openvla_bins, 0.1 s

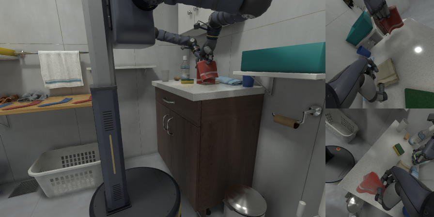R 239 -228 864, 13 99 -3, -30 7 95, 1, tips 17 35 106, 19 57 106, 6 45 63, -10 43 56, -22 42 51. L 280 -281 1163, 13 94 30, -48 -21 85, 24, tips 17 -20 106, 16 -75 108, 6 -43 74, -10 -40 66, -22 -39 59. Base. Camera 1000, -3 -97 -26

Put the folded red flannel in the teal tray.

129 124 126 128 128 128 0 128 128 128 128 128 128 128 128 128 128 128 128 128 128 128 128 128 128 128 128 128 66 128 128 128 128 128 128 128 128 128 128 128 128 128 128 128 128 128 128
